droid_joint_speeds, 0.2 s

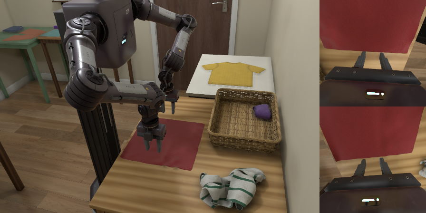R joints 72 60 -115 121 -58 -27 57, 296 -227 81, 0 0 -100, 100 -3 0, 41. L joints 63 29 -107 113 -71 -33 80, 274 76 66, -1 0 -100, -100 3 1, 41. Torso joints 816. Base. Camera 621 -984 820, -29 79 -54, 95 30 -8

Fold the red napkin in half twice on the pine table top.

[0.00, 0.00, 0.00, 0.01, 0.00, -0.01, 0.00, 0.62, 0.10, 0.00, 0.10, -0.17, -0.02, 0.19, -0.16, 0.62, 0.000, 0.000, 0.000, 0.00]
